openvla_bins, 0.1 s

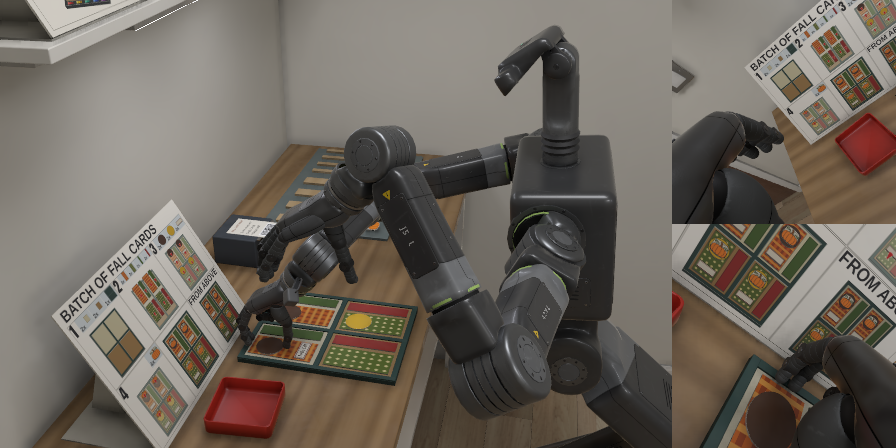R -135 229 1490, 2 88 47, -96 -11 24, 61, tips 15 8 124, 24 84 125, 6 85 125, -9 39 65, -22 39 59. L -36 67 1070, 3 88 47, 96 10 -25, 96, tips 15 12 123, 21 -106 124, 4 -106 125, -13 -107 122, -28 -104 102. Base. Camera 1725, -3 -88 -47

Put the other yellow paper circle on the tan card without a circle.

134 126 125 127 130 125 162 128 128 128 128 128 128 128 128 128 128 128 128 128 128 128 128 128 128 128 128 128 255 128 128 128 128 128 128 128 128 128 128 128 128 128 128 128 128 128 128
